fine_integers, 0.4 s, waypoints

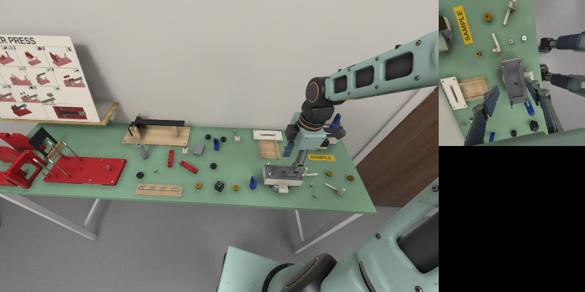R 413 29 127, 0 0 -100, -96 -29 0, 66. Base. Camera -7 157 654, 61 18 -77, 29 -96 0
41308,2944,12686,-25232,18669,62,6642,0,0,0

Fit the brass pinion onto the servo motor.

48196,-1325,14398,-28757,12652,90,6643,4,1,0
